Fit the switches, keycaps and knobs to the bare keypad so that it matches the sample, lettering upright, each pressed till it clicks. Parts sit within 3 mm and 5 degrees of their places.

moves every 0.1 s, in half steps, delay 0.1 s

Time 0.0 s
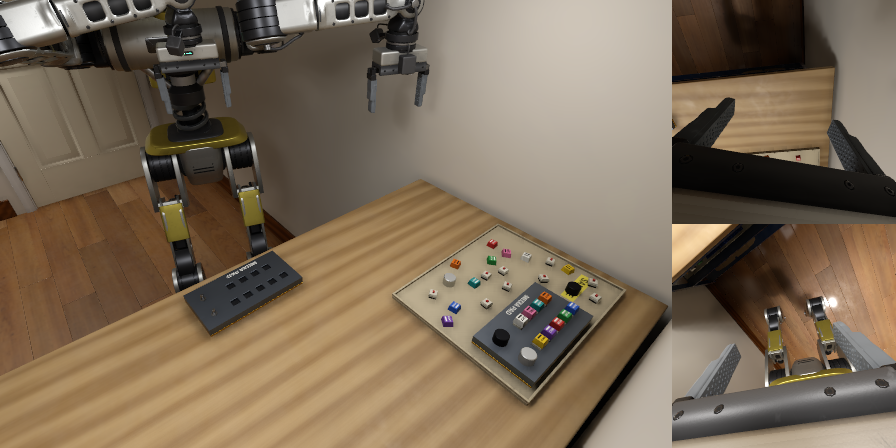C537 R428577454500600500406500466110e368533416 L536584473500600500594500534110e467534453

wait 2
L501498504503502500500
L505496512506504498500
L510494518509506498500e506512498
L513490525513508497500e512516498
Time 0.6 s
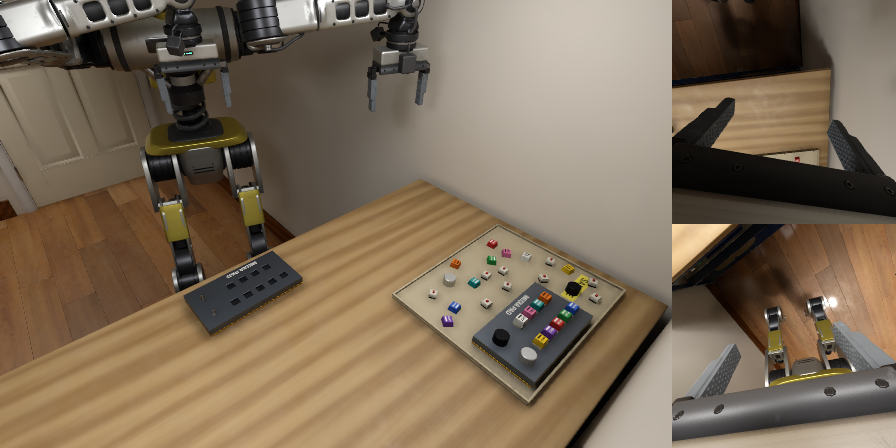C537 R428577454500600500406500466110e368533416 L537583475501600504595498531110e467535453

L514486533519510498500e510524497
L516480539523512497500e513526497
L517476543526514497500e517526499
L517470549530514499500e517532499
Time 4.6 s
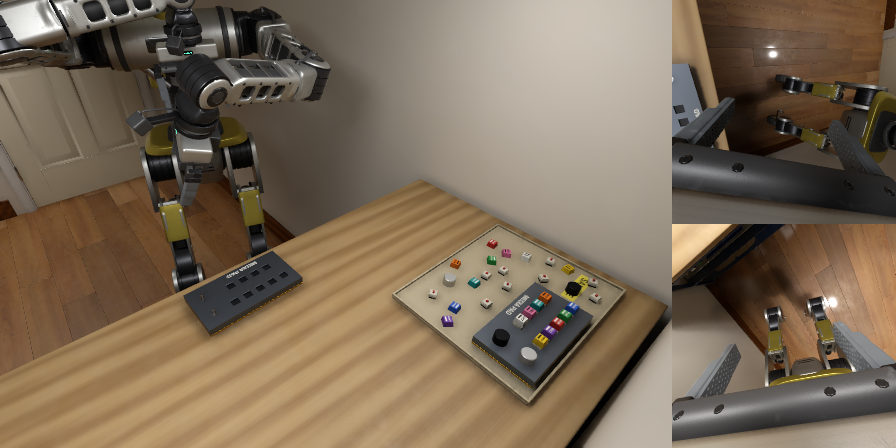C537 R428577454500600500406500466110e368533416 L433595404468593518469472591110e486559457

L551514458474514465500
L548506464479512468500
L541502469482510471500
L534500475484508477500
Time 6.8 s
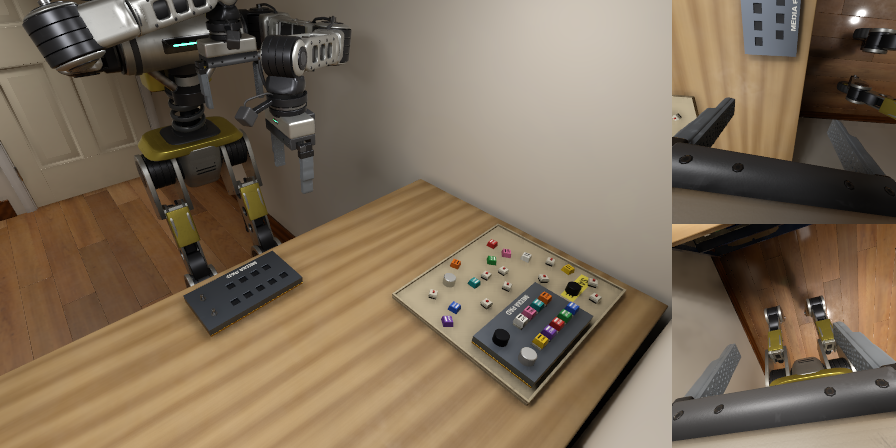C537 R448577467500600500423500437110e406534412 L486596418500600500445500584110e501551490

B500500541
B500500526
L499500498 B501500511
R499500498 L497500497 B508500502
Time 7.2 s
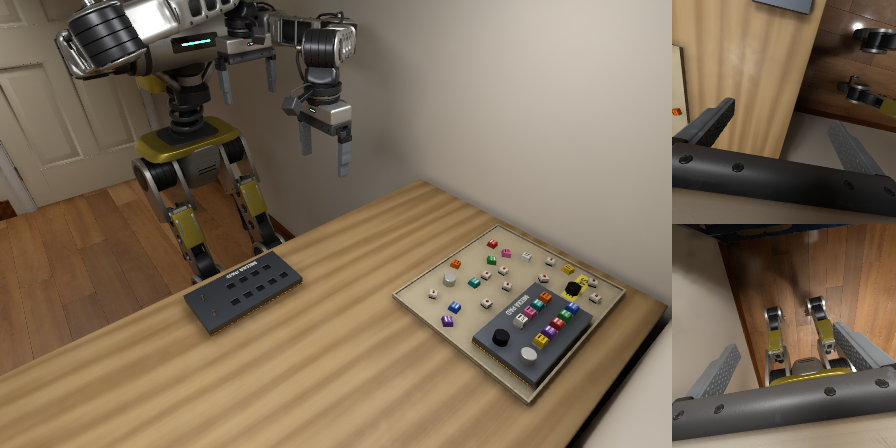C537 R453577473500600500430500429110e415534413 L496596428500600500436500577110e503551499

B521500499
B537500500
B548500500
B553500501
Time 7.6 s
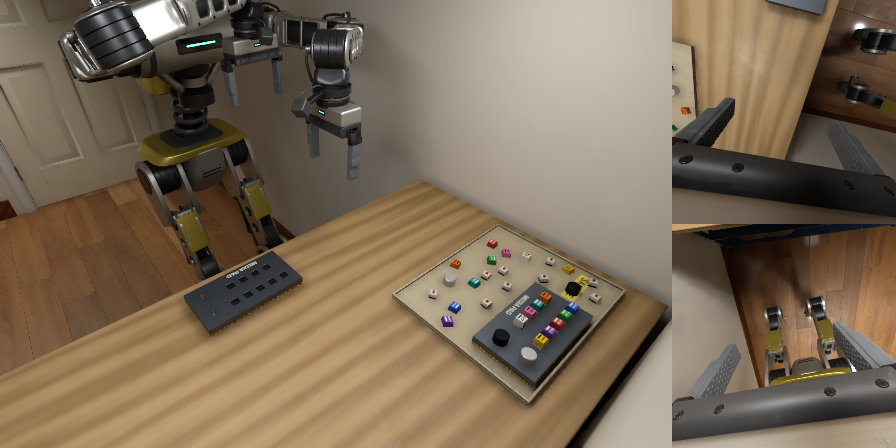C537 R461577465500600500430500429110e425534403 L504596420500600500436500577110e513550489

B552500501
B545500500
B532500500
B516500500
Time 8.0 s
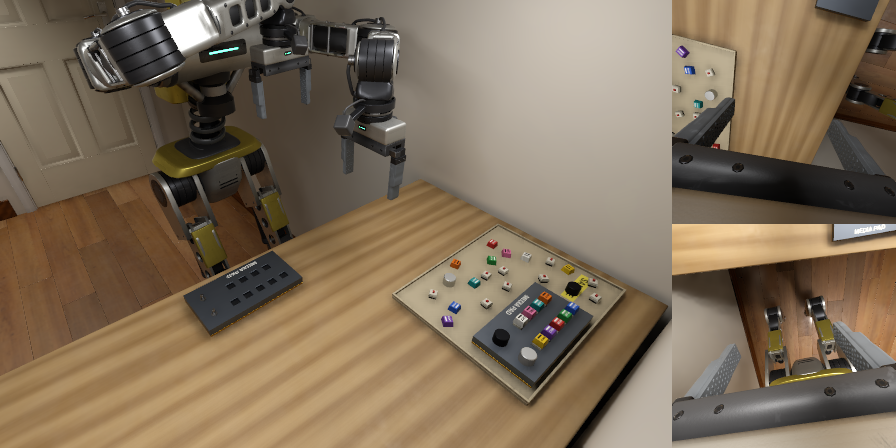C537 R477578449500600500430500429110e439534389 L520597404500600500436500577110e527550475

hold
B499500500
B500500500
B503500500
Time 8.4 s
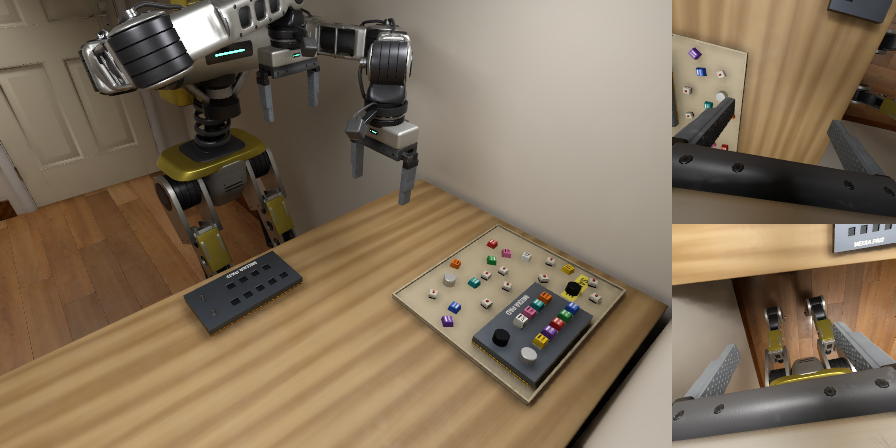C537 R478577448500600500430500429110e440534388 L521596403500600500436500577110e528550474

B504500500
B505500500
B506500500
B507500500
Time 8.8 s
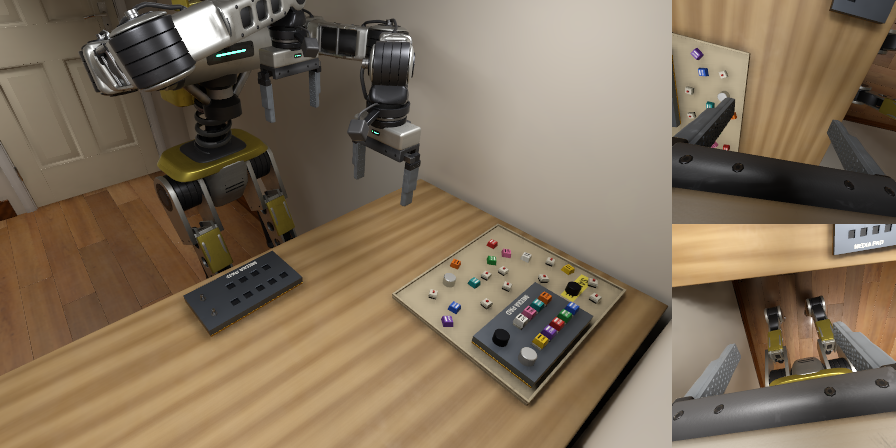C537 R480577447500600500430500429110e442534387 L523596401500600500436500577110e529550473

B507500500
B508500500
B508500500
B509500501
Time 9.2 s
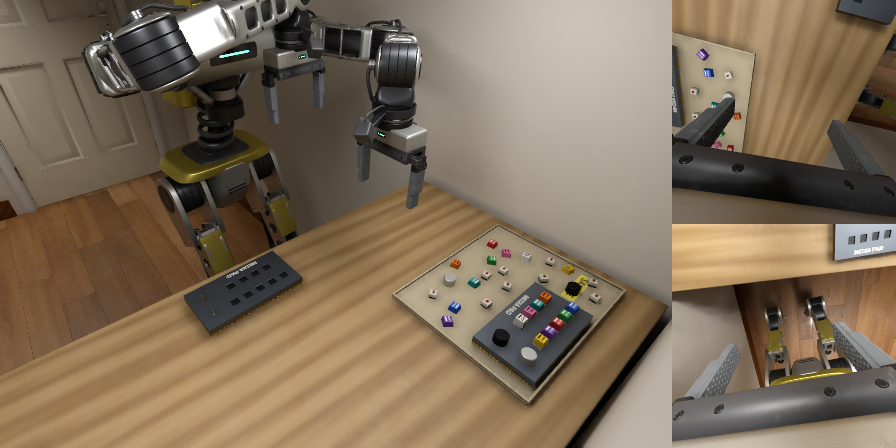C537 R482577445500600500430500429110e444534384 L525596399500600500436500577110e532550470

B509500501
B510500500
B510500500
B510500500
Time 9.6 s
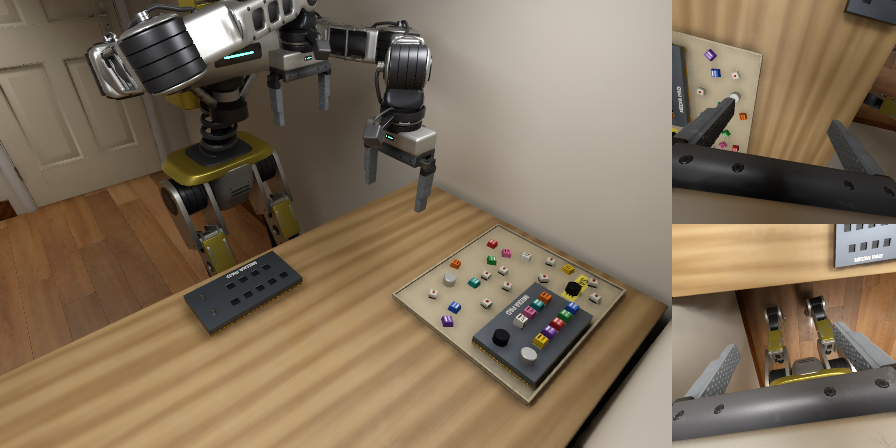C537 R485577441500600500430500428110e447534381 L528596396500600500436500577110e535550467

B510500500
B510500500
B511500500
B511500500
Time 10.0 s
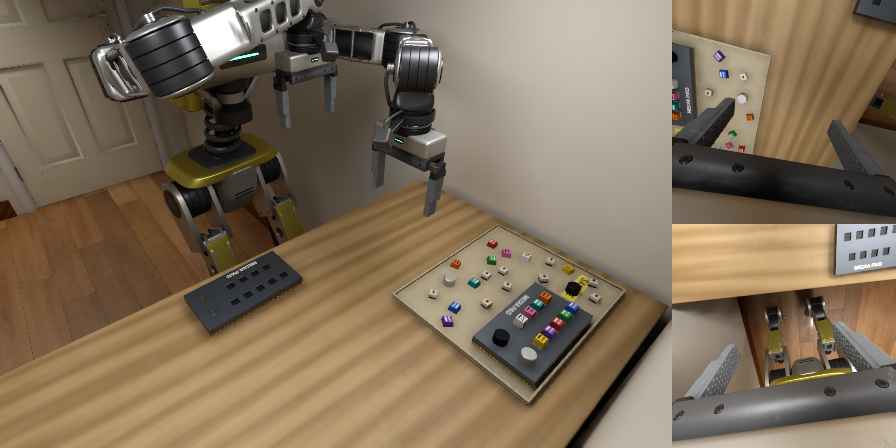C537 R489577438500600500430500428110e451534378 L532596393500600500436500577110e538550464

B510500500
B510500500
B510500500
B509500500
